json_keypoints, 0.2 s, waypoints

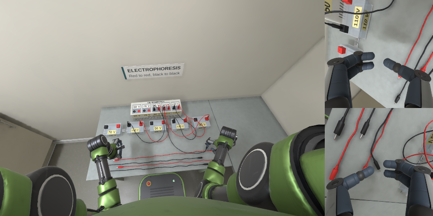R 316 -370 882, 21 31 -93, 78 52 35, 18, tips 0 -18 129, 12 17 131, -12 17 131. L 366 259 919, 46 -17 -87, -88 -20 -43, 18, tips 0 18 129, 12 -17 131, -12 -17 131. Base. Camera 102 -7 1776, 55 -5 -84, -9 -100 0
{"right": {"points": [290.8, -407.9, 992.9, 301.4, -380.2, 875.1, 331.1, -360.3, 888.7], "thumb": [0.0, -18.3, 129.4], "index": [11.5, 17.3, 130.9], "middle": [-11.5, 16.9, 130.6]}, "left": {"points": [310.8, 279.3, 1024.0, 349.3, 255.3, 911.4, 382.4, 262.8, 927.4], "thumb": [0.0, 17.9, 129.5], "index": [11.5, -16.8, 130.9], "middle": [-11.5, -16.8, 130.7]}, "base": [0.0, 0.0, 0.000]}

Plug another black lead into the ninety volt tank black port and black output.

{"right": {"points": [304.5, -398.3, 1002.9, 308.0, -384.8, 882.2, 334.2, -358.8, 891.9], "thumb": [0.0, -18.5, 129.5], "index": [11.5, 17.2, 131.0], "middle": [-11.5, 16.6, 131.1]}, "left": {"points": [296.5, 290.1, 1014.9, 325.2, 279.3, 897.4, 360.1, 283.1, 911.6], "thumb": [0.0, 17.3, 129.1], "index": [11.5, -17.0, 131.0], "middle": [-11.5, -16.7, 130.8]}}
